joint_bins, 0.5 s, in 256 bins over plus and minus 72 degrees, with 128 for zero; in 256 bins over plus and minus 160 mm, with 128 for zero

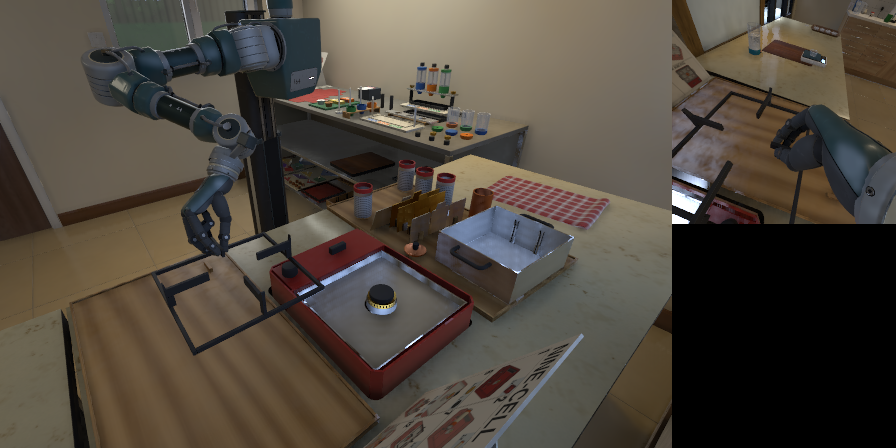R joints 104 106 -125 115 31 -80 143, 342 -588 910, 40 -15 -90, -34 -94 1, 0, tips 15 38 124, 25 53 125, 7 53 125, -10 43 55, -22 42 51. Torso joints 712. Base. Camera 831 -929 1277, -47 72 -50, 84 54 -2

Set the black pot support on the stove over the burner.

125 89 125 121 142 117 156 0 128 128 128 128 128 128 128 128 128 128 128 128 128 128 128 128 128 128 128
